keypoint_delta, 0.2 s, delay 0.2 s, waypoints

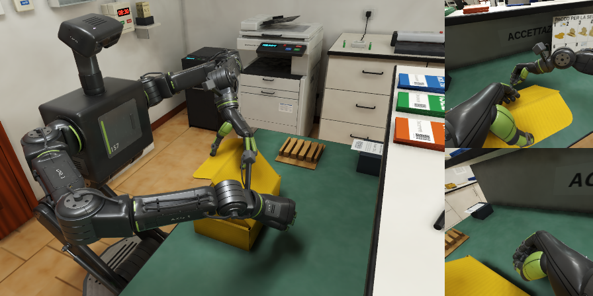R 124 572 626, 13 70 70, 96 10 -27, 0, tips 15 43 122, 21 54 124, 4 55 124, -12 58 122, -27 61 109. L -5 472 720, -36 86 -37, -86 -15 49, 80, tips 15 1 124, 21 -94 125, 4 -94 125, -13 -95 121, -28 -95 107. Base. Camera 1460, -2 52 85, 100 5 0

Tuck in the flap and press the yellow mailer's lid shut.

R499500498496500502508500498t500493503i500503501m500502501r500501500l500500500 L500500499t500499500i500500500m500500500r500500500l500500501 B500500500
